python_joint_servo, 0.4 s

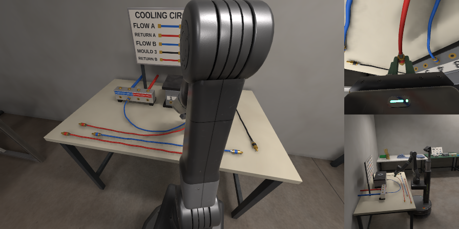R joints -25 17 114 -41 40 88, 485 39 91, 41 -27 -87, 55 84 0, 17. Torso joints 320. Base. Camera -89 27 571, 73 24 -64, 32 -95 0
arm.servo_j([-0.434, 0.291, 1.992, -0.714, 0.697, 1.531])
arm.gripper.move(0.017)
torso.move(0.320)
base.move(0.000, 0.000, 0.000)

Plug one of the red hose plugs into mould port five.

arm.servo_j([-0.344, 0.337, 1.919, -0.602, 0.530, 1.082])
arm.gripper.move(0.000)
